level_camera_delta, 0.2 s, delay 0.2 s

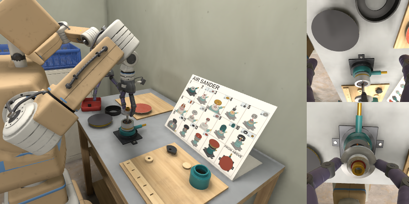R -94 390 764, 0 100 0, 56 0 -83, 51, tips 0 -34 146, 0 34 147. L -210 388 917, 19 94 -28, 83 0 55, 126, tips 0 75 146, 0 -74 147. Base. Camera 524, 2 41 91, 100 -5 0

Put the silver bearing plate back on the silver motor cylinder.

R499510501499501501485t500512498i500482497 L500500500t500500500i500500500 B500500500
